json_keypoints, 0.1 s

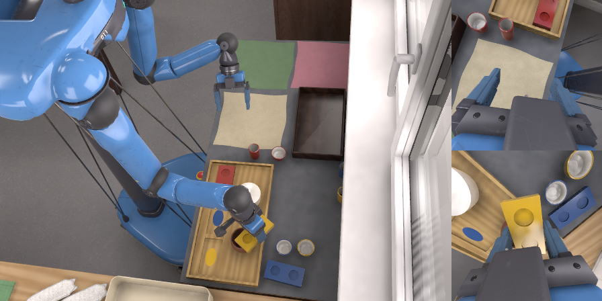R 450 -327 107, 10 0 -99, 79 -61 8, 58. L 319 131 125, 7 -57 -82, -99 -12 0, 94. Base. Camera 649 -856 1479, -20 50 -84, 98 16 -14
{"right": {"points": [438.0, -326.5, 226.8, 419.5, -303.0, 104.3, 481.1, -350.3, 110.6]}, "left": {"points": [310.5, 199.2, 223.0, 262.2, 123.8, 124.8, 375.4, 137.3, 125.0]}, "base": [0.0, 0.0, 0.000]}

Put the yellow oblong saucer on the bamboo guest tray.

{"right": {"points": [411.0, -346.2, 225.7, 390.5, -328.1, 103.3, 454.0, -363.2, 109.1]}, "left": {"points": [310.3, 199.2, 223.1, 262.1, 123.9, 124.9, 375.2, 137.4, 125.1]}, "base": [-0.1, 0.1, 0.000]}
